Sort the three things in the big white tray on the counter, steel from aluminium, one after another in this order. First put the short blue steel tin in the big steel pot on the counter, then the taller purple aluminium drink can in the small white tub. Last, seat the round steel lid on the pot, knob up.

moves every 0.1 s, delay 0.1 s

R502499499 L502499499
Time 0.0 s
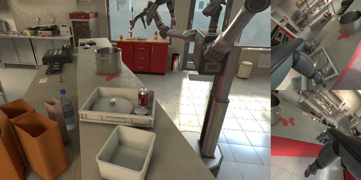C528 R512575748500600500401500514114t518487647i525624648m505625649r485625645l467623622e586588755 L539534504500600500599500486114t518513647i525376648m505376649r485375645l467377622e643503472

hold
Li501500500r500513501l500503501
R501499500 Li502500500m501500500r500549492l502526508
Li503500500m502500500r502569465l507563495
L502500500m502500500r503557437l509571462
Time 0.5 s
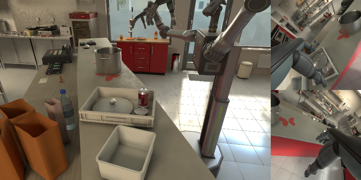C528 R512575748500600500401500514114t518487647i525624648m505625649r485625645l467623622e586588755 L539534504500600500599500486114t518513647i527376649m505376649r485411641l468395629e643503472

Lm502500500r503526449l506544446
Ll501512458
Lr500500496l500500484
Li500501500r500500495l500499494
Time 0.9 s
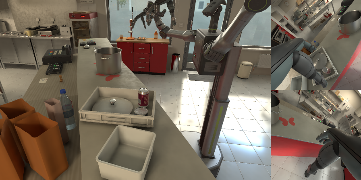C528 R512575748500600500401500514114t518487647i525624648m505625649r485625645l467623622e586588755 L539534504500600500599500486114t518513647i528376648m508376649r488453583l474455575e643503472

L500505497500502501500t500497501i500506501m500504500l501499496
L499514495499504501500t500493501i500509501m500507500
L496527490498507502500t500490501i500511500m500510500
L492539486497510502500t500489500i500504500m500510500
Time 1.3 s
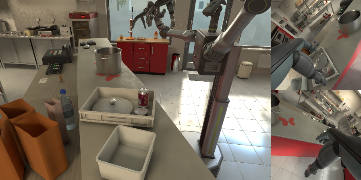C528 R512575749500600500401500514114t518487647i525624648m505625649r485625645l467623622e586588755 L538537504499600499599500484107t518508648i528384650m508381649r488453579l475454571e642504470

L487547480498513501500t500496500i500503500m500505500
L483551474499515499500t500496500i500503500m500505500
L483546474500514498500i500502500m500501500
L485537477500512498500t500491501i500503500m500504500r500499498l500499498
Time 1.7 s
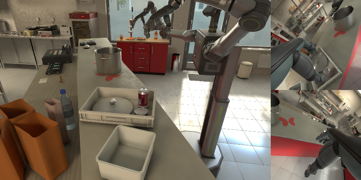C528 R512575748500600500401500514114t518487647i525624648m505625649r485625645l467623622e586588755 L533553496498600498595501468092t518500648i528390649m508390649r488453578l475454571e633521454

L489528481500510498500t500499500i500501500m500501500r500499500l500499500
L493523483501509498500t500496500i500502500m500503500r500500499e471546480
L491525479501510498500t500503499i500499500m500499500r500500501l500500501e472545483
L486531473502511497500i500499500m500499500e471547486
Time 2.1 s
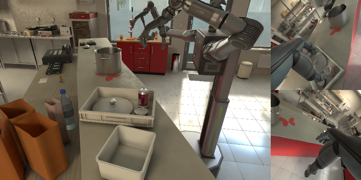C528 R512575748500600500401500514114t518487647i525624648m505625649r485625645l467623622e586588755 L528563490501600499590499457085t518495648i528392649m508392649r488452578l474453570e623539444

L481538465503513496500m500499500r500500501
L479542463504515496500
L478544462505516496500
L479546461505516496500
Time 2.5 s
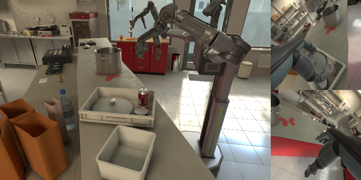C528 R512575748500600500401500514114t518487647i525624648m505625649r485625645l467623622e586588755 L521576478505600503582498442089t518498648i528391649m508391649r488452578l474453571e612556439

L480547462505515497500
L483549463505515498500
L486550464506514499500
L489552465506513500500
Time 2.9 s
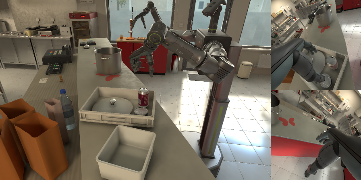C528 R511575748500600500401500514114t518487647i525624648m505625649r485625645l467623622e586588755 L513593464509599509570500428089t518498648i528391649m508391649r488452579l474453571e600576439

L492555468505512501500
L494557472505510502500
L497558479504508502500
L501556487502505501500
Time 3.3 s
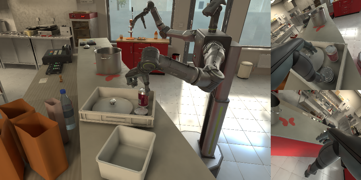C528 R511575748500600500401500514114t518487647i525624648m505625649r485625645l467623622e586588755 L510615452510598517558508419089t518498648i528391649m508391649r488452579l474453571e592592442

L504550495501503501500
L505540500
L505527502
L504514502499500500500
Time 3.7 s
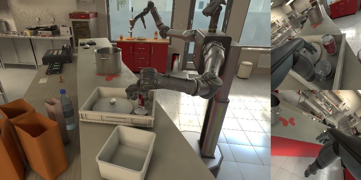C528 R512574748500600500401500514114t518487647i525624648m505625649r485625645l467623622e586588755 L510630451510598518556509418089t518498648i528391649m508391649r488452579l474453571e593599442

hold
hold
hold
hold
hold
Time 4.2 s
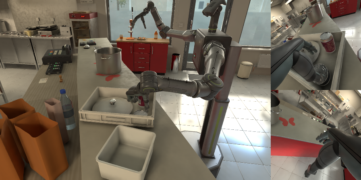C528 R511575748500600500401500514114t518487647i525624648m505625649r485625645l467623622e586588755 L511633451510598517556509418089t518498648i528391649m508391649r488452579l474453571e595601442

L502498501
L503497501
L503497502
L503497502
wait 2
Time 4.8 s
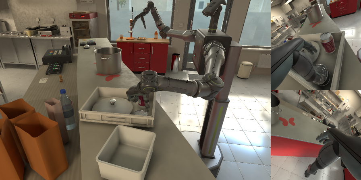C528 R512575748500600500401500514114t518487647i525624648m505625649r485625645l467623622e586588755 L511632451510598517556509417089t518498648i528391649m508391649r488452579l474453571e595600442

hold
L502498500498499501500
L503497499495498503500
L504496497491496504500
L505495497488495506500
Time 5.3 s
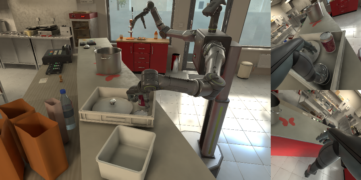C528 R511575748500600500401500514114t518487647i525624648m505625649r485625645l467623622e586588755 L511632450508599513557507418089t518498648i528391649m508391649r488452579l474453571e596599441

L505495496486495507500
L505497496484494508500
L504502495483494508500
L503508495484494508500
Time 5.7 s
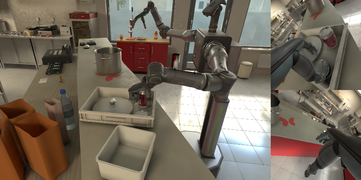C528 R512574748500600500401500514114t518487647i525624648m505625649r485625645l467623622e586588755 L512631448500600496562497422089t518498648i528391649m508391649r488452579l474453571e606592437

L501518495488496506500
L500526496492497504500
L500528497
L500524498
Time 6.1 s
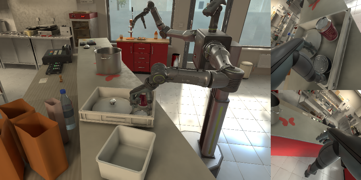C528 R512575748500600500401500514114t518487647i525624648m505625649r485625645l467623622e586588755 L511639445495598481567489426089t518498648i528391649m508391649r488452579l474453571e613588435

L500517499
L501512500
L501506501
L502502501
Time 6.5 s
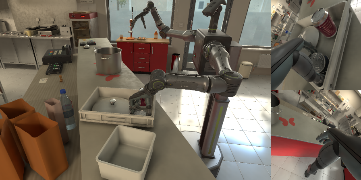C528 R511574748500600500401500514114t518487647i525624648m505625649r485625645l467623622e586588755 L511645445494598481567490426089t518498648i528391649m508391649r488452579l474453571e613592435

hold
Lt500497500i500501500m500502500
Lt500494500i500504500m500505500
Lt500494500m500505500
Lt500494500i500504500m500505500
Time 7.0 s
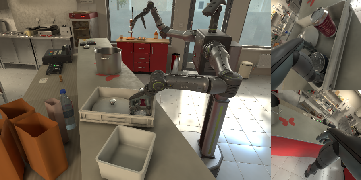C528 R512575748500600500401500514114t518487647i525624648m505625649r485625645l467623622e586588755 L511645445494598481567490426082t518494648i528393649m508394649r488452579l474453571e612593435

Lt500495500i500504500m500505500
Lt500495500i500504500m500505500
Lt500495500i500504500m500505500
Lt500501500i500504500m500505500
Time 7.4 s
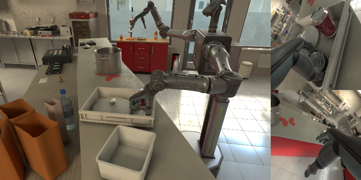C528 R512575748500600500401500514114t518487647i525624648m505625649r485625645l467623622e586588755 L511645445494598481567490426071t518488648i528399649m507400649r488452579l474453571e612593435

Li500504500m500500499
Lt500496500i500501500m500501500
Lt500485500i500503500m500504500r500500497l501500498
Lt501477498i500507500m500509499l501500497
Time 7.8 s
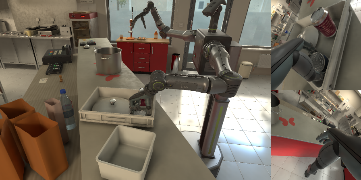C528 R512575748500600500401500514114t518487647i525624648m505625649r485625645l467623622e586588755 L511645445494598481567490426070t518489648i528400649m507401649r488452578l474453571e612593435

Lt501477497i499510499m500511498r500500496
Lt501478497i499511499m500513497r500500497l501499497
Li499512499r500500497l501499497
Lr500500497l501499497
Lt501478497i499511499m500512498r500499497l500500497
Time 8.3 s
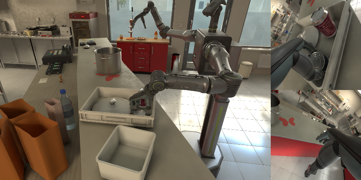C528 R512575748500600500401500514114t518487647i525624648m505625649r485625645l467623622e586588755 L511645445494598481567490426067t518486648i528400649m507402649r488452573l475452566e612593435

Lr500499497l500500497
L502497501
L502489501r500499497l500499498
L502479501
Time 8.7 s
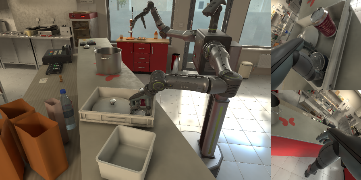C528 R512575748500600500401500514114t518487647i525624648m505625649r485625645l467623622e586588755 L511645445494598481567490426067t518486648i528401649m507402649r489451570l475452563e612593435

L500465504500500501500
L498455509r499498499l500499499
L490450521501501501500
L483453533501502502500
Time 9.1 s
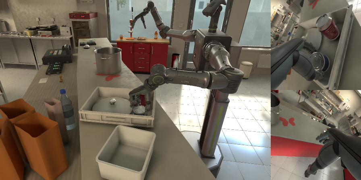C528 R511574748500600500401500514114t518487647i525624648m505625649r485625645l467623622e586588755 L510636445494598481567490426067t518486648i528401649m508402649r488450568l474451561e612587435

L475461544502502502500
L472468550501502502500
L471474555502502502500
L472477557501502502500
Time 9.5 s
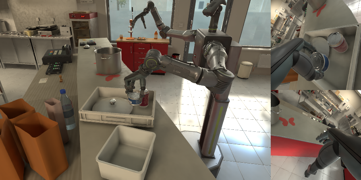C528 R512575748500600500401500514114t518487647i525624648m505625649r485625645l467623622e586588755 L502621459491598483565493425067t519486648i528401649m508402649r488449567l474450561e600591439

L474479558502502501500
L475481560501502501500
L476482560501502501500
L477483561501502501500
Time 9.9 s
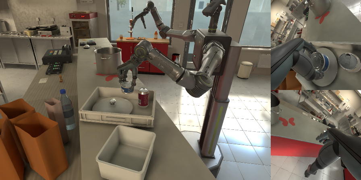C528 R512574748500600500401500514114t518487647i525624648m505625649r485625645l467623622e586588755 L490614481490598485564495423067t519486648i528401649m508402649r488449567l474450561e577603452

L478484561
L478484562502501500500
L479484562502501500500
L479484562
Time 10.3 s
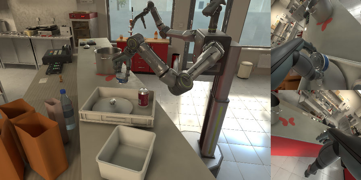C528 R511575748500600500401500514114t518487647i525624648m505625649r485625645l467623622e586588755 L482610499489598486562496422067t519486648i528401649m508402649r488449567l474450561e563607464

L480485562501501501500
L480485562501501501500
L481485562501501501500
L481485562
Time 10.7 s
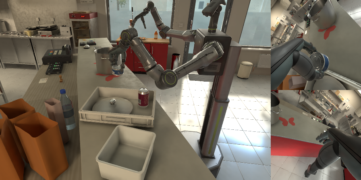C528 R511575748500600500401500514114t518487647i525624648m505625649r485625645l467623622e586588755 L474605521489599488562497421067t519486648i528401649m508402649r488449567l474450561e547609483

L482485562
L482485562501500500500
L484485562
L484485562
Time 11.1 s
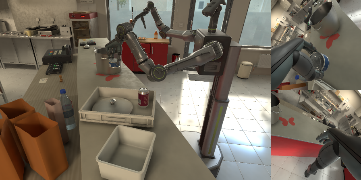C528 R511575749500600500401500514114t518487647i525624648m505625649r485625645l467623622e587588755 L466600543489599489561498421067t519486648i528401649m508402649r488449567l474450561e536607504

L485485563
L485485563
L486486563499500500500
L487486563499499500500
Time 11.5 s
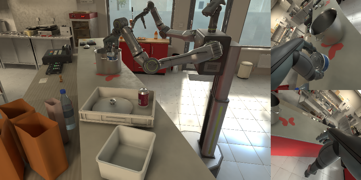C528 R512575749500600500401500514114t518487647i525624648m505625649r485625645l467623622e587588755 L460595565490599489561497421067t519486648i528401649m508402649r488449567l474450561e530602525

L488487563
L489488563499499501500
L489490563499499501500
L489492563499498501500
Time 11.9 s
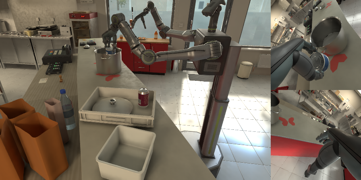C528 R512575749500600500401500514114t518487647i525624648m505625649r485625645l467623622e587588755 L454591588491599488562496422067t519486648i528401649m508402649r488449567l474450561e527594546

L491496560499498501500
L492500555499498502500
L495503544499499502500
L496505533
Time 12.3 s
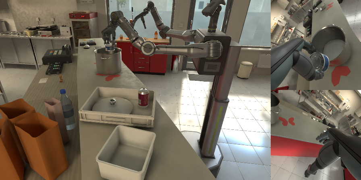C528 R512575749500600500401500514114t518487647i525624648m505625649r485625645l467623622e587588755 L450590610492599485564494423067t519486648i528401649m508402649r488449567l474450561e529584564

L498504517500499501500
L500502506
hold
hold
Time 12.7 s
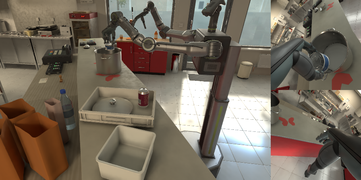C528 R512575749500600500401500514114t518487647i525624648m505625649r485625645l467623622e586588755 L448592619491598484565493424067t519486648i528401649m508402649r488449567l474450561e531580571

hold
hold
hold
L502498497
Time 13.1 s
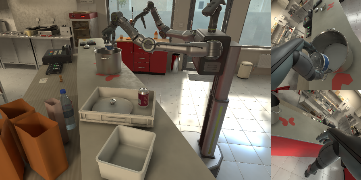C528 R512575749500600500401500514114t518487647i525624648m505625649r485625645l467623622e587588755 L448592619491598484565494424067t519486648i528401649m508402649r488449567l474450561e531580571

L502499496
hold
hold
hold
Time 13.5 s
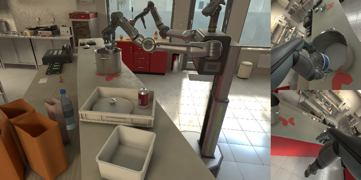C528 R512575749500600500401500514114t518487647i525624648m505625649r485625645l467623622e587588755 L448592619491598484565494424067t519486648i528401649m508402649r488449567l474450561e531581570

hold
L501505504
L500514511499500499500
L499526519499499499500
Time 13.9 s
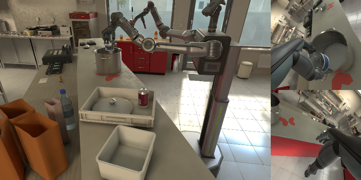C528 R512575749500600500401500514114t518487647i525624648m505625649r485625645l467623622e586588755 L448593619491598484565494424067t519486648i528401649m508402649r488449567l474450561e531581571

L498534525498499499500
L498541527498499499500
L498544528498499499500
L499546524
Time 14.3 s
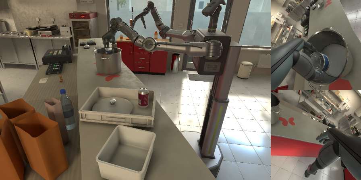C528 R512575749500600500401500514114t518487647i525624648m505625649r485625645l467623622e587588755 L446606628494598482565490425067t519486648i528401649m508402649r488449567l474450561e533581577

L501548520499499500500
L502550512500499501500
L503552505
L504552500
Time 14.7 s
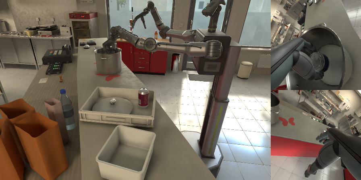C528 R512575749500600500401500514114t518487647i525624648m505625649r485625645l467623622e586588755 L445623636495598480566489426067t519486648i528401649m508402649r488449567l474450561e535583584

L504549498
L504540498
L504531498
L504521498
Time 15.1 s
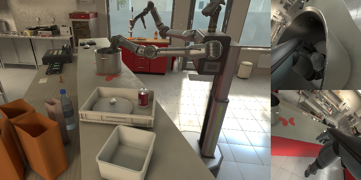C528 R511575749500600500401500514114t518487647i525624648m505625649r485625645l467623622e586588755 L445640636494598481566489426067t519486648i528401649m508402649r488449567l474450561e536596583

L504515498t501483499i499508500m500509499r500500499
L504508497t500494500i500503500m500503500
Lt500501500i500499500m500499500r500500501
Lr500500501
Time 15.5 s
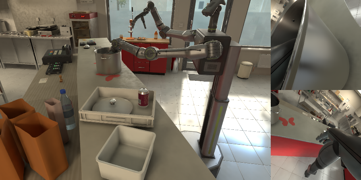C528 R512575749500600500401500514114t518487647i525624648m505625649r485625645l467623622e586588755 L445645636494598481566490426070t518488648i528400649m508401649r488449567l474450560e537600584

Li500499500m500499500
Lt500501500i500499500m500499500
Lt500502500i500497500m500497500
Lt500507500i500494500m500494500r500501502l500502502
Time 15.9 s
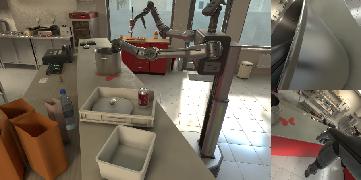C528 R512575749500600500401500514114t518487647i525624648m505625649r485625645l467623622e586588755 L445646636494598481566489426073t518489648i528398649m508399649r488449568l474450561e537600584

Lr500502505l500501504
Li500498500r500501504l501503504
Lr500503505l501501505
Lr500502504l500500504
